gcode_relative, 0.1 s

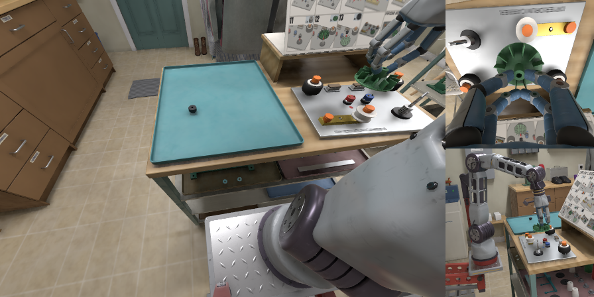R 650 -285 132, 12 0 -99, 10 100 1, 13, tips 18 -15 146, 18 14 146, -18 6 143, -18 -5 143. Base. Camera 318 179 317, 57 -9 -81, -16 -99 0

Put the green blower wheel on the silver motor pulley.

G91 G1 X-2.1 Y-22.0 Z3.1 A0.0 B0.0 C0.2 S0.2
